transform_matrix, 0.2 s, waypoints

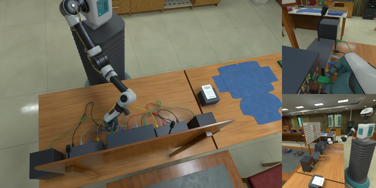R 601 -442 166, 46 -36 -81, -56 -82 4, 2, tips 17 34 124, 16 59 126, 7 45 62, -10 43 55, -22 42 51. Base. Camera 861 -589 1231, -25 38 -89, 72 68 8
matrix: 0.684 -0.564 0.462 0.601 -0.437 -0.824 -0.360 -0.442 0.584 0.045 -0.811 0.166; gripper: 0.002; thumb: 0.017 0.034 0.124; index: 0.016 0.059 0.126; middle: 0.007 0.045 0.062; ring: -0.010 0.043 0.055; little: -0.022 0.042 0.051
base: 0.000 0.000 0.000

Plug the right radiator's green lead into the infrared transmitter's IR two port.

matrix: 0.682 -0.561 0.468 0.609 -0.434 -0.826 -0.359 -0.444 0.588 0.042 -0.807 0.168; gripper: 0.000; thumb: 0.022 0.066 0.110; index: 0.022 0.027 0.110; ring: -0.010 0.043 0.056; little: -0.021 0.042 0.051
